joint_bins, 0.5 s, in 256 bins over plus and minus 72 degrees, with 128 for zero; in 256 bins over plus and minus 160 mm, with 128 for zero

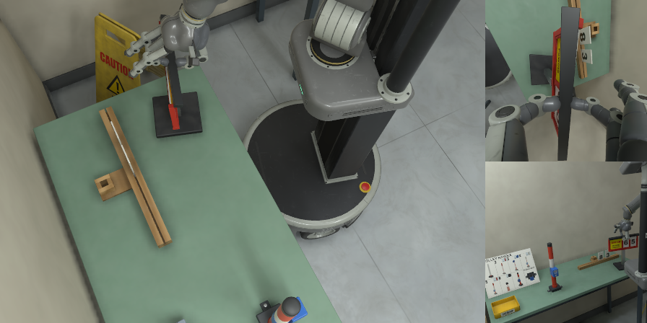R joints -50 -10 -45 132 -27 39 7, 501 7 283, 38 -1 -93, 93 0 38, 14, tips 0 -21 155, 30 95 176, 0 16 158, -30 99 175. Torso joints 761. Base. Camera 483 737 1310, -10 -39 -92, -98 20 2

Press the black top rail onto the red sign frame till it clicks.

127 131 127 127 131 126 126 0 128 128 128 128 128 128 128 128 128 128 128 128 128 128 128 128
